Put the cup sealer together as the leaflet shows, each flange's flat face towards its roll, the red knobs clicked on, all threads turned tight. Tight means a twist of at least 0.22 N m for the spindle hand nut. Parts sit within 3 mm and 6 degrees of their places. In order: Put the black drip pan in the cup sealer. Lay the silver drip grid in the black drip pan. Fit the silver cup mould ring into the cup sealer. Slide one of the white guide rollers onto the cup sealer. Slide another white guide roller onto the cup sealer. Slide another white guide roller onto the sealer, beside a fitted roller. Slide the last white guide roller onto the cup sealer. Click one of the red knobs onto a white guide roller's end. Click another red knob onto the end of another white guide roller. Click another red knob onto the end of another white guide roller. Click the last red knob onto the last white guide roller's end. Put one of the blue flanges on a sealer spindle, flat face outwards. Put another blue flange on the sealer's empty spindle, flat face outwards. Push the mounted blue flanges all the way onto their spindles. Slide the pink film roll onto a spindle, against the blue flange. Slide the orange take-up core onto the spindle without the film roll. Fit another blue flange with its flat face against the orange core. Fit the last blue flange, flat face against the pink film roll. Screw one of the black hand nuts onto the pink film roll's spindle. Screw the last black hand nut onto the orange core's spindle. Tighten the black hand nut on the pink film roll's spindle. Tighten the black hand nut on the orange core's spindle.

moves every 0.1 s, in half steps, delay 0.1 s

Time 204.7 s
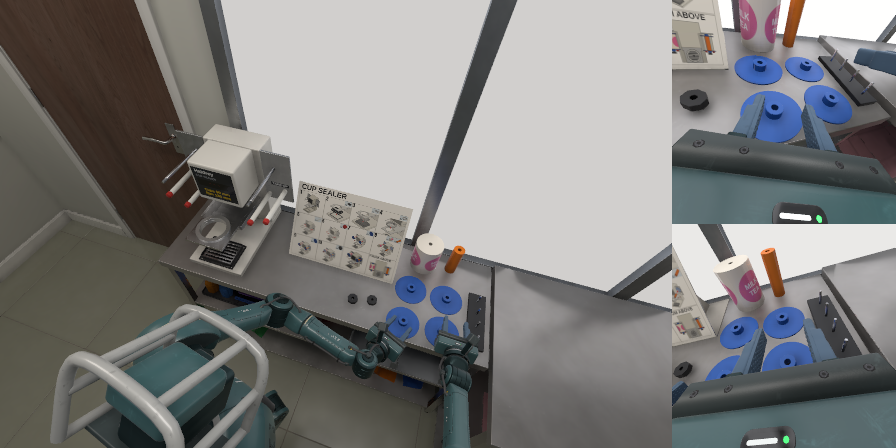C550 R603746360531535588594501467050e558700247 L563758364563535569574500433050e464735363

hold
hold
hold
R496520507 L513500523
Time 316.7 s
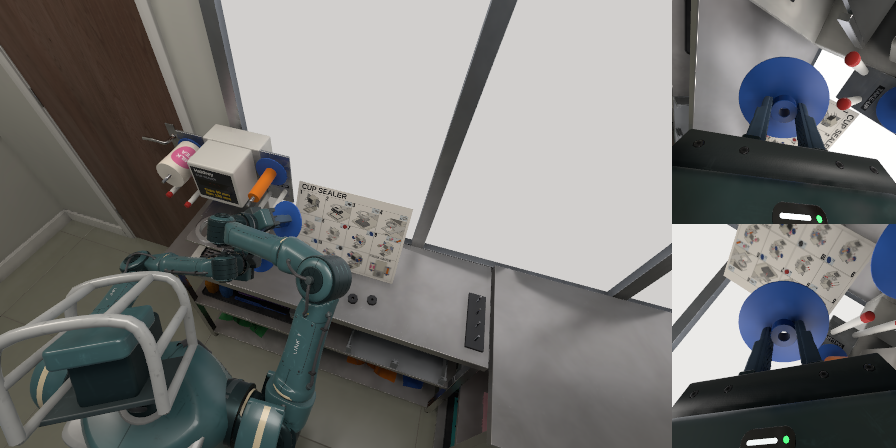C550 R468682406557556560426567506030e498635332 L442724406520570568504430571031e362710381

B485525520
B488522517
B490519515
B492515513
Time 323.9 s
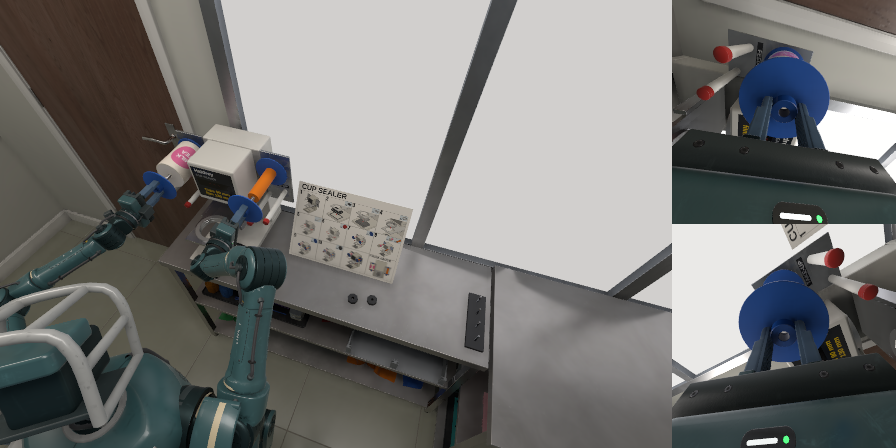C550 R438691424531500595471595509030e469642341 L363690448531500595500400500031e291706348

hold
hold
hold
hold
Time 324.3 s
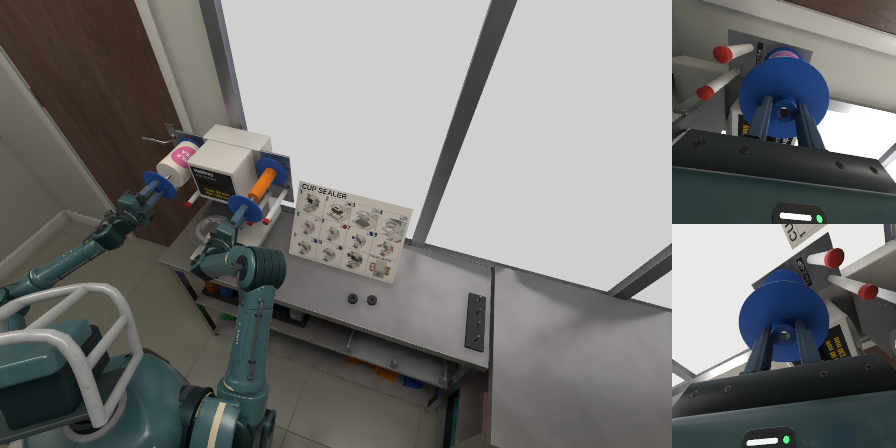C550 R438691424531500595471595509030e469642341 L363690448531500595500400500031e291706348

hold
hold
hold
hold
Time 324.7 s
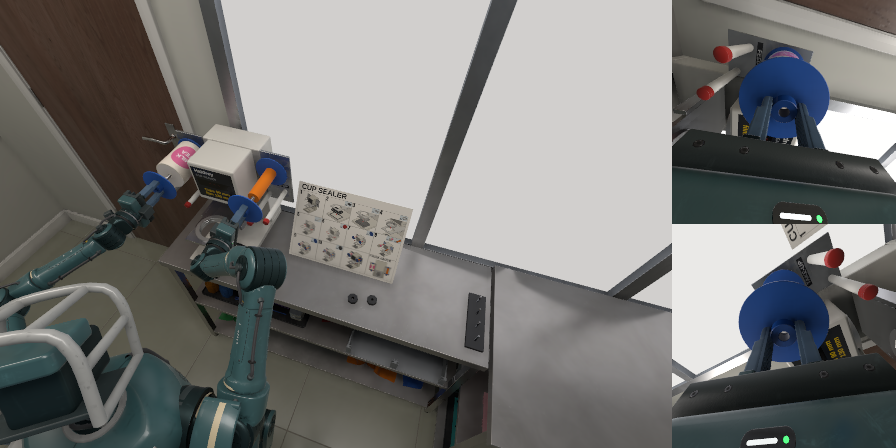C550 R438691424531500595471595509030e469642341 L363690448531500595500400500031e291706348

hold
hold
hold
hold
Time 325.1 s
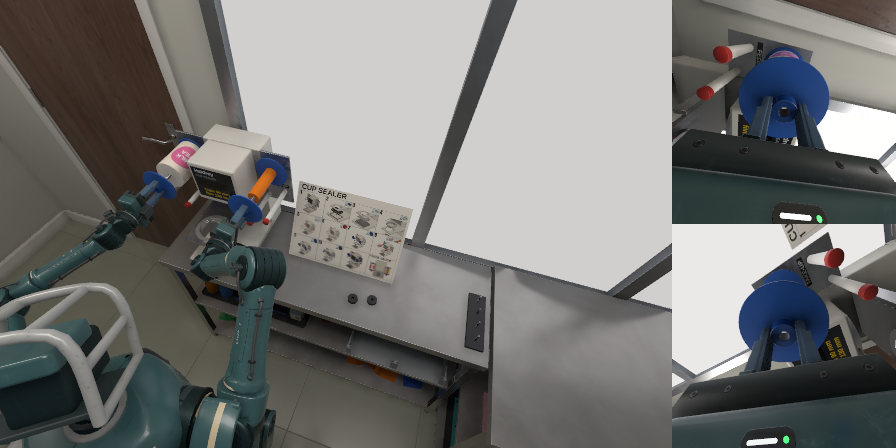C550 R438691424531500595471595509030e469642341 L363690448531500595500400500031e291706348

hold
hold
hold
R501500503 L501500503
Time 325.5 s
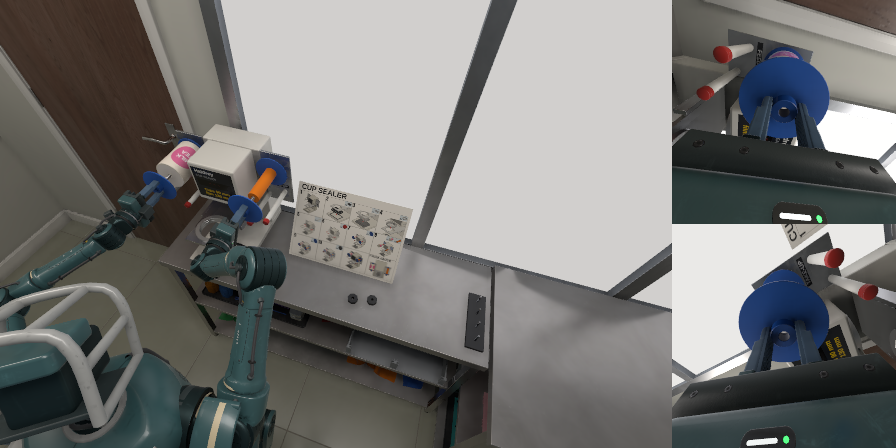C550 R438691424531500595471595509030e469642341 L363690448531500595500400500031e291706348

R502498505 L502498505
R502500508500502500500 L504498509
R504500514 L504500514
R505500516 L506500519
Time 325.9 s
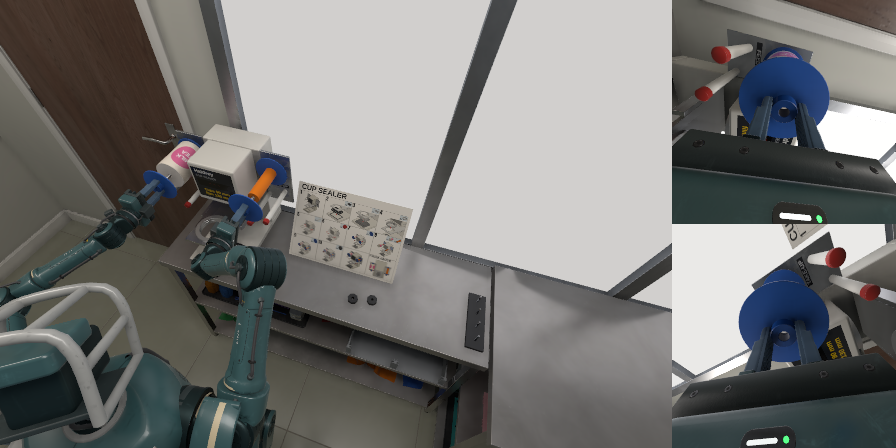C550 R438691425532500595471595510030e469642341 L363690449531500595500400500031e291706349

R506500519 L506500519
R507498517 L507500517
R503500511
L502500505
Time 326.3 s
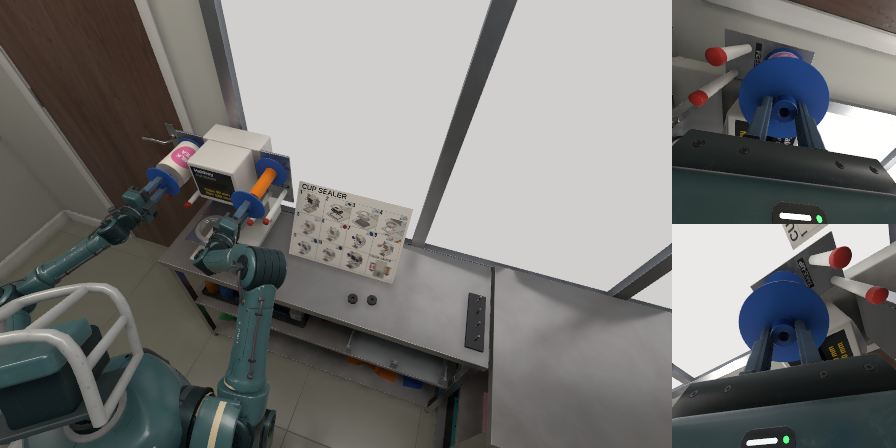C550 R439691429532500595471595510030e469643342 L364690453531500595500400500031e294706351

R500498500
R500498500
hold
hold
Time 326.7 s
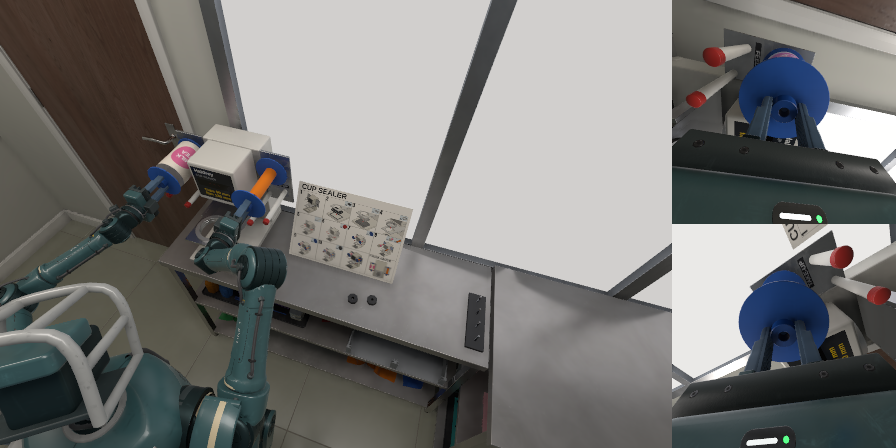C550 R439691429532500595471595510030e469644342 L365690454531500595500400500031e295706351

hold
R501500503 L501498503
R503500506 L502498505
R505500512 L505500512
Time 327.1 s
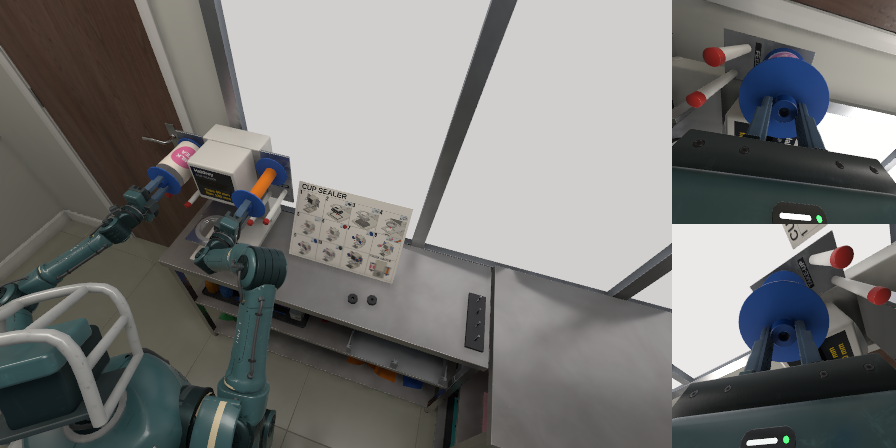C550 R440691430532500595471595510030e469644342 L365690454531500595500400500031e295706352

R507500517 L507500517e507492508
R507500522 L507500522e513490514
R507500524 L507498522e512496511
R507500522 L507500520
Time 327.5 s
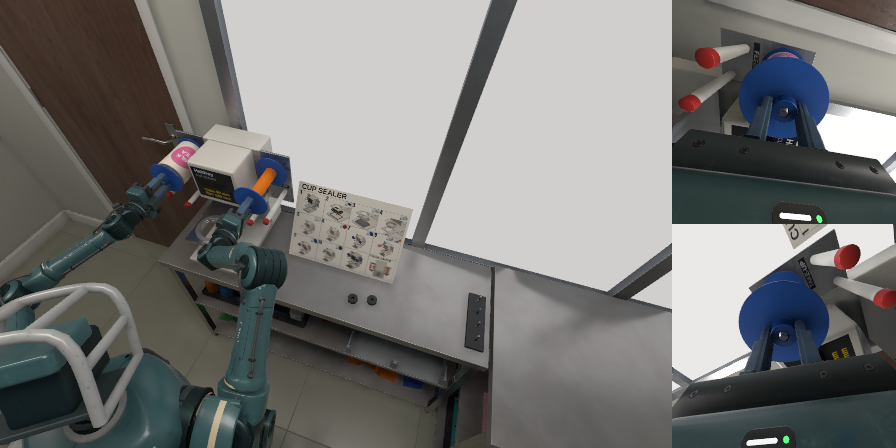C550 R441691433532500595471595510030e469645343 L366690457531500595500400500031e297705354

R505500516 L506500514
R502498508 L502500508
R502498505 L500500504
R502500505 L500500504500500500500
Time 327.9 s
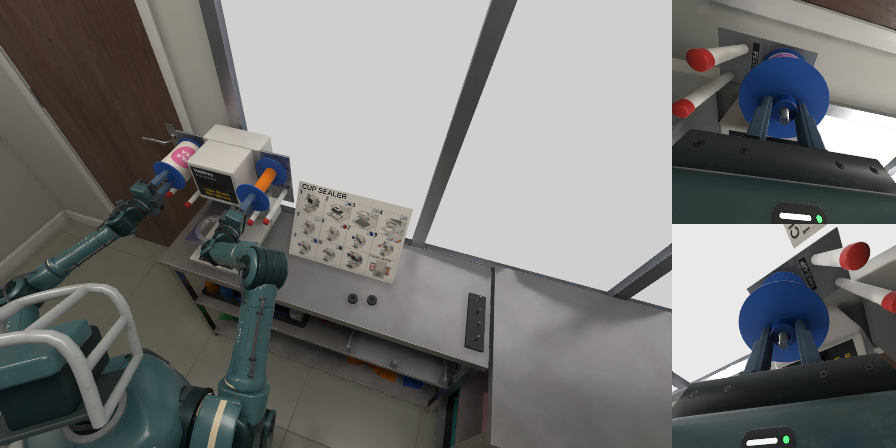C550 R442691436532500595471595509030e469646343 L367690460531500595500400500031e299705355

hold
hold
hold
hold
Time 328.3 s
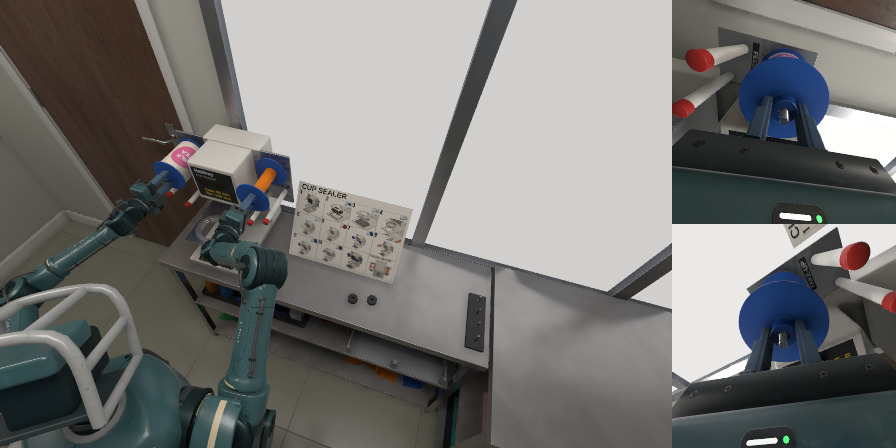C550 R442691436532500595471595509030e469646343 L367690460531500595500400500031e299705355

R502500505500500500520
hold
hold
hold
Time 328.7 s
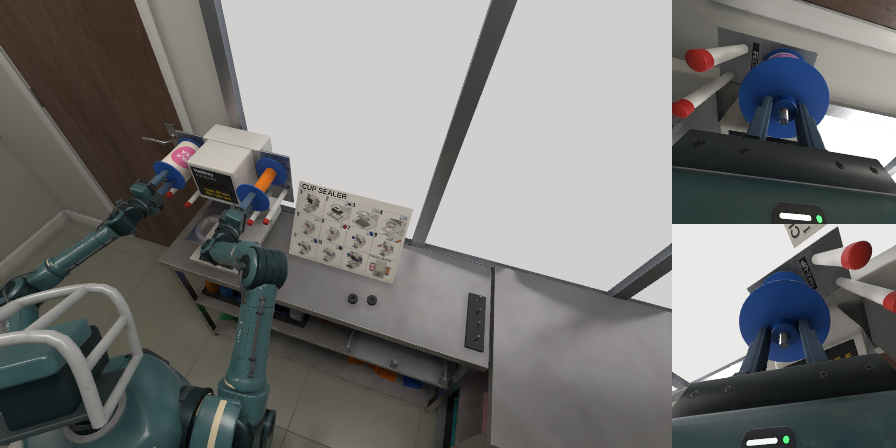C550 R442690436532500595471595510043e469646343 L367690460531500595500400500031e299705355

R501504503
R497504494
R493504478
R484502453
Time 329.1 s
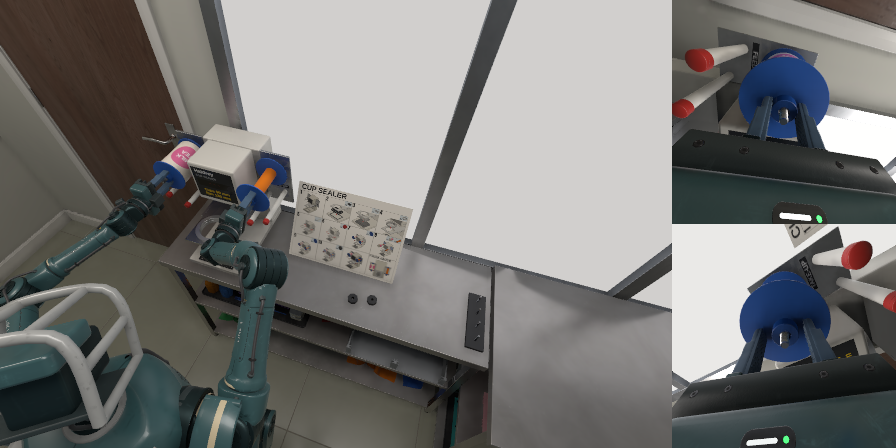C550 R442691436532500595471595509050e469646343 L367690460531500595500400500031e299705355

R481502438499502502500 L500502504500500500519
R484512441496506507500
R492522455491510513506
R503536474485514519500
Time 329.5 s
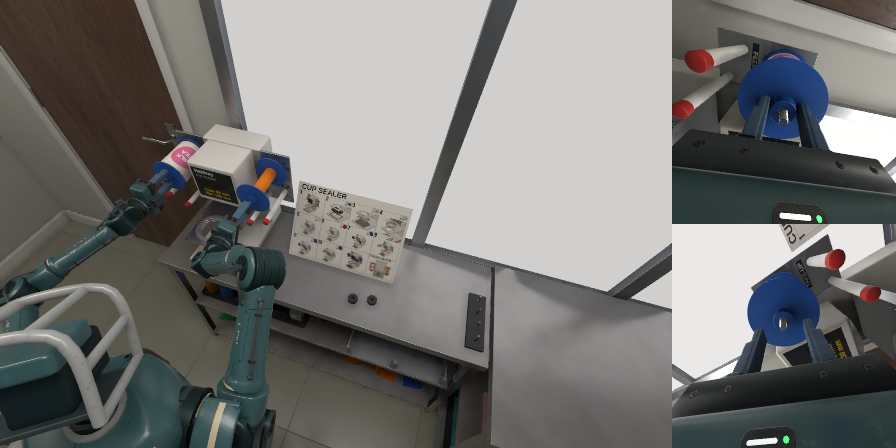C550 R438691424533502594469595509050e468643341 L367690460531500595500400500043e299705355

R512544491482518525500
R515548497481520526500
R516548500480520528500
R514548499480520528500
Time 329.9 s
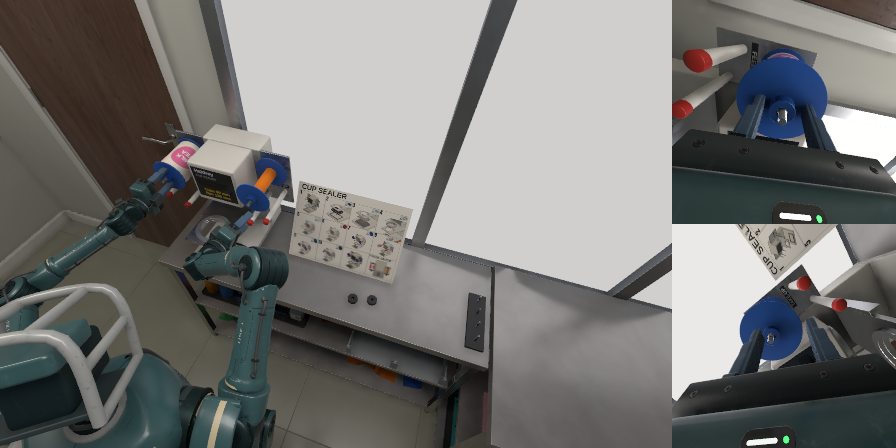C550 R440700421543519588455589503056e470645343 L367689461531500595500400500050e299705355

R514548499480520528500 L502504501
R513548498481520526500 L499504490
R514548496481520526500 L494502477
R512548495480520528500 L484500453
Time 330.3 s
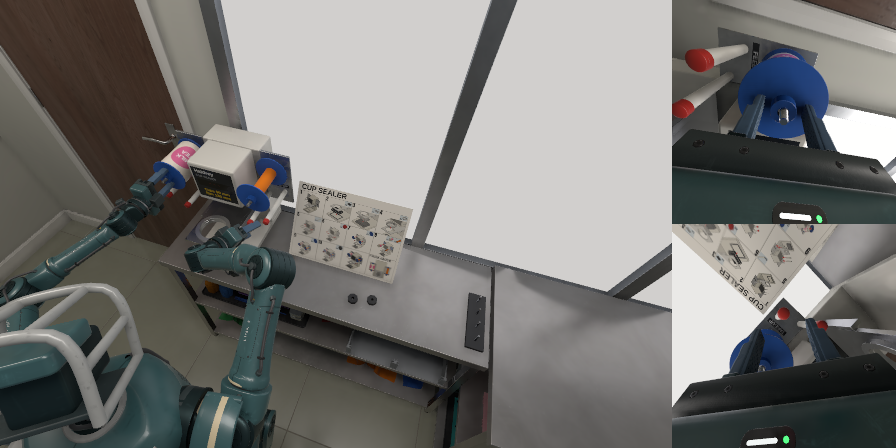C550 R443710420549541577438578499056e472650346 L367690460531500595500400500050e298705355

R512546495480518528500 L483502434497500501500
R512546495481518526500 L499514429490500501500
R512546495481520526500 L524526434482498504500
R509546496480520528500 L554544443472496505500
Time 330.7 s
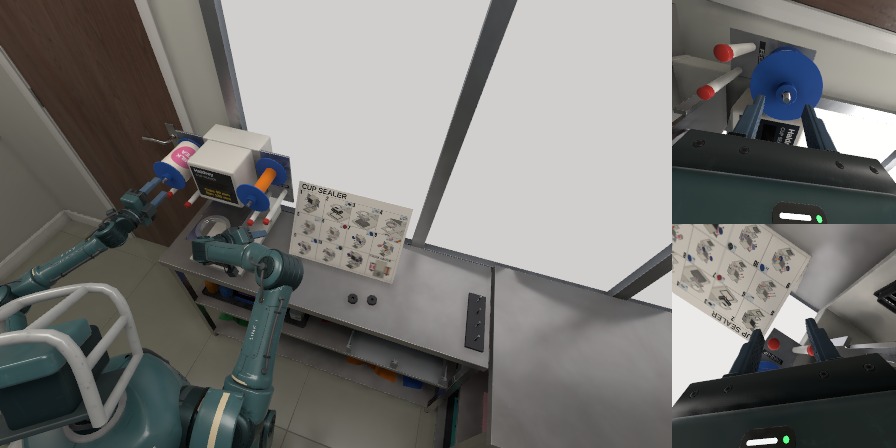C550 R445720419549561563423564499056e476656348 L365691448531503595500400503050e291705349

R509546496480520528500 L572554450467496507500
R510546494480520528500 L585560452463498510500
R510546494481520526500 L585558452461496509500
R508546493481520526500 L583560451461496509500
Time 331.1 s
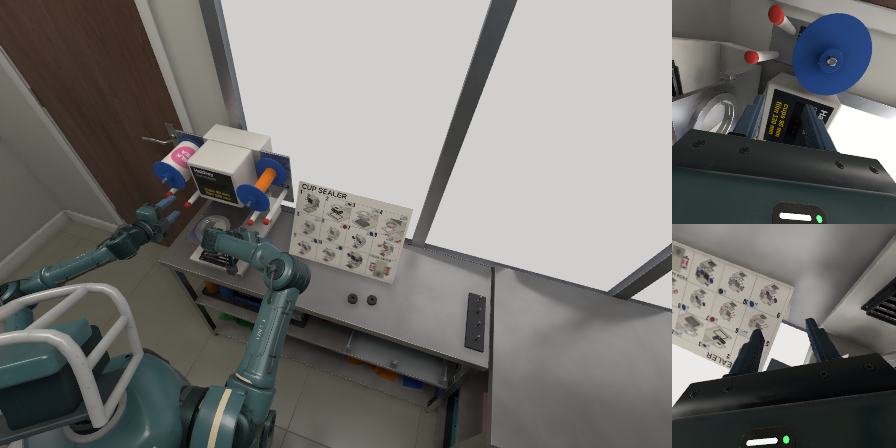C550 R448731417542580543411545504056e481664350 L381703435528529592506404529050e301704357

R506546494480520528500 L583558451462496507500e575494547
R507544495480520528500 L582558453461496509500
R507542495481520526500 L584558450461496509500
R507542495481518526500 L582558449461496509500
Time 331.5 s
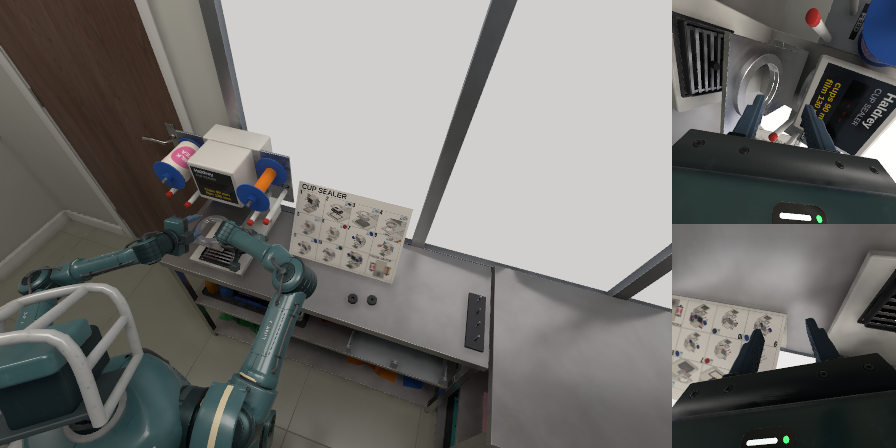C550 R449740416532591527405530512056e483670351 L396714426523552582509415552050e313703364

R506542494482518529500 L579558450462496507506
R506542494483520527500 L568562457464496508500
R505540496482520525500 L553564465467496507500
R504534497483516523500 L527546480478498504500
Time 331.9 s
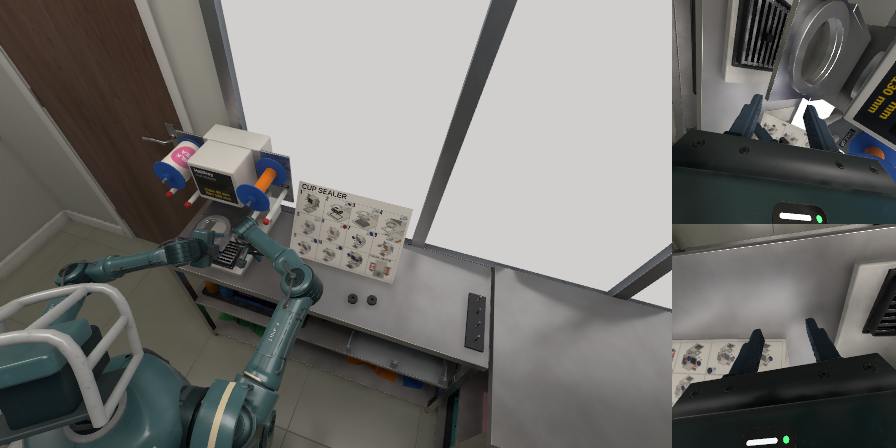C550 R450749415515598511403513523056e487678351 L413727416517574565512433574056e332705370

R504528497488512518500 L508524493490498501500
R502520496491510513500
R501512498494506508500 L500502500500500500500
R500506500
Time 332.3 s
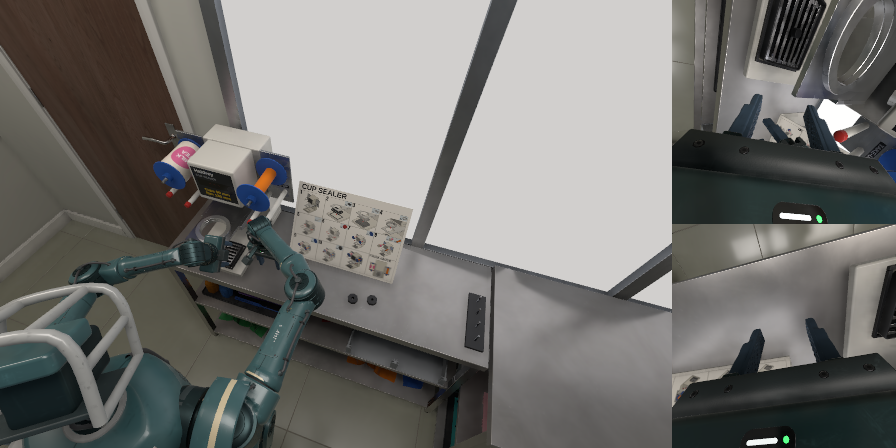C550 R451755414502600500405502532056e488684352 L417734413514581557512442580056e337707370

hold
hold
hold
hold
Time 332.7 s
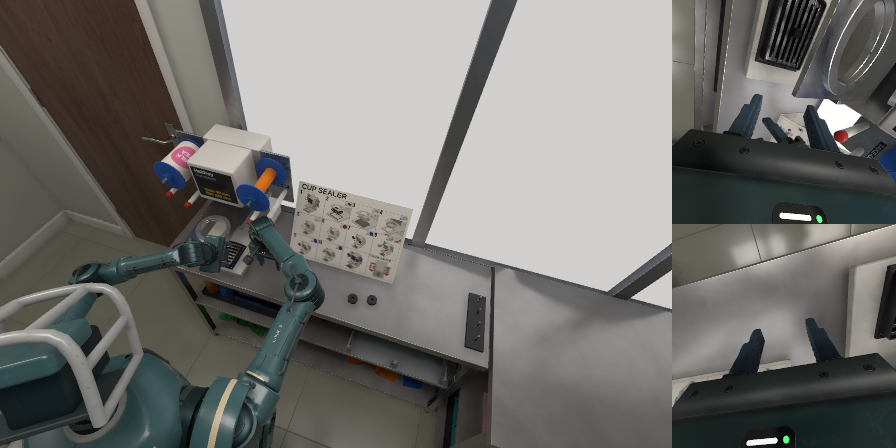C550 R451756414501600499406501533056e488685352 L417734413515581557512442580056e337707370

B501499497
B505496487
B509491474
B514486459
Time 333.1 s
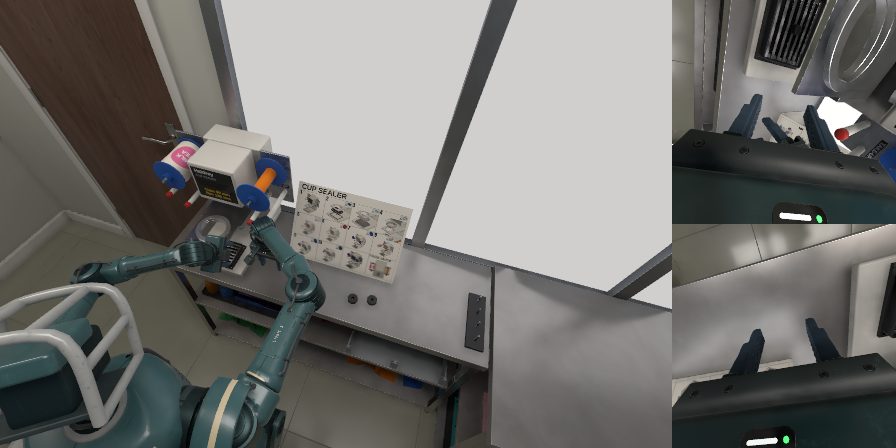C550 R453756414501600499406501534056e490685351 L419733413516581557513442580056e339707372

B518481447
B521478437
B523476432
B525474426
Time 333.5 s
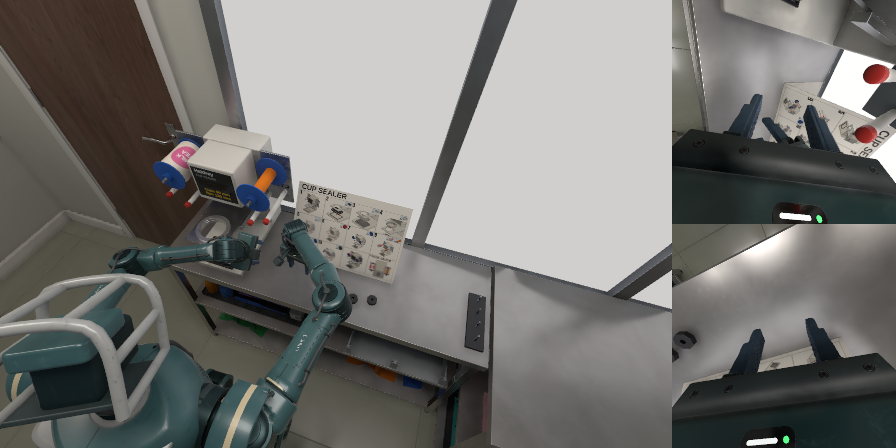C550 R482756411501600499412501548056e508685343 L448734415524581554525442577056e362707386

B526473424
B525473425
B523475429
B521477436
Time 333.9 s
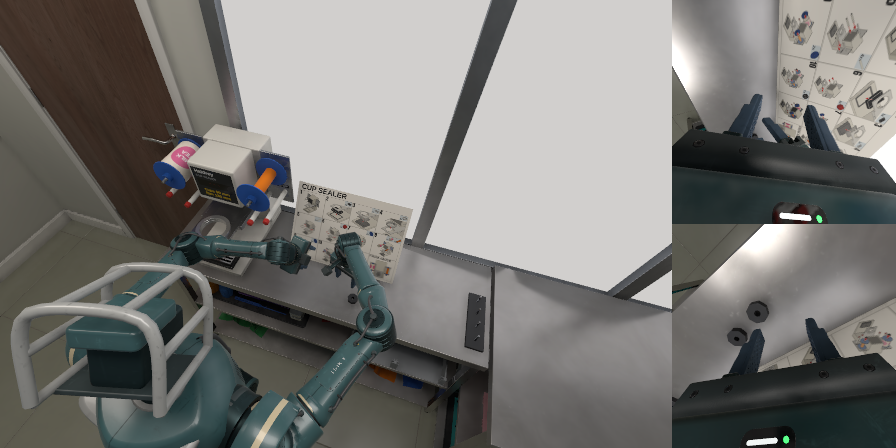C550 R523756398500600499425501566056e534685326 L491734410535581547541442570056e401707400

B518481445
B515485456
R498498499500500500500 B511489468
B506494482
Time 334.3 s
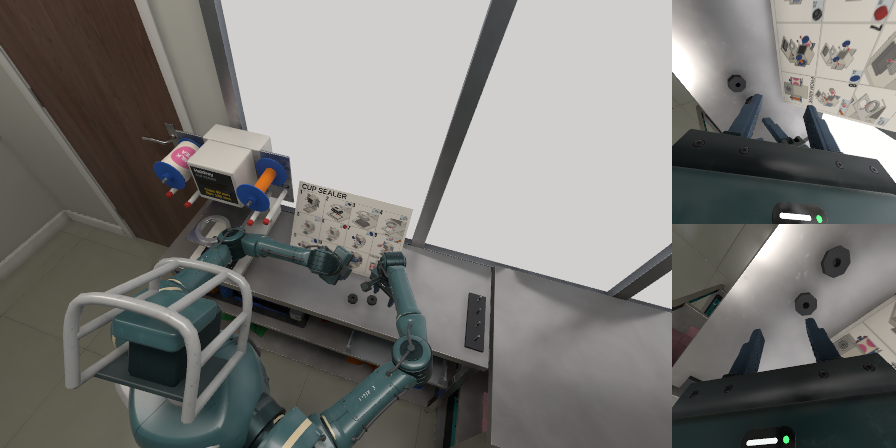C550 R552756382500600499437501578056e550685310 L522734399542581541553442562056e431707405

hold
hold
hold
hold
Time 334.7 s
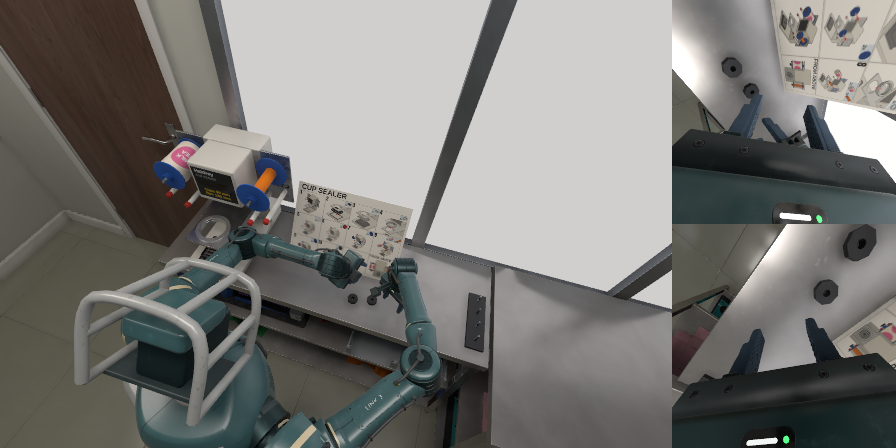C550 R556756378500600499439501580056e553685306 L527734397543581539554442560056e437707405

hold
hold
hold
hold
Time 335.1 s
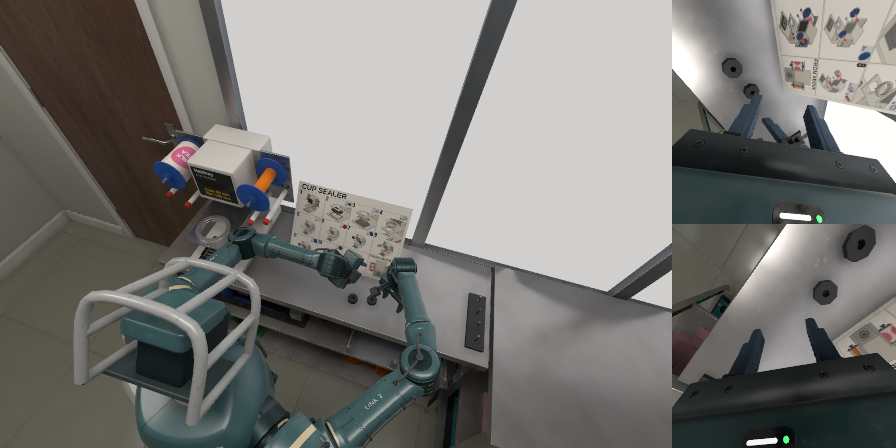C550 R556756379500600499439501580056e553685306 L527734397544581539554442560056e437707405

hold
hold
hold
hold
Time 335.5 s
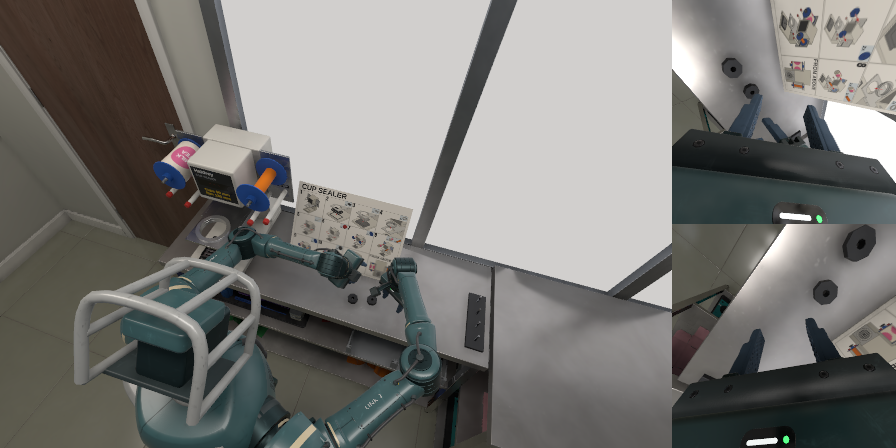C550 R556756378500600499439501580056e553685306 L527734397544581539554442560056e437707405

hold
hold
hold
hold
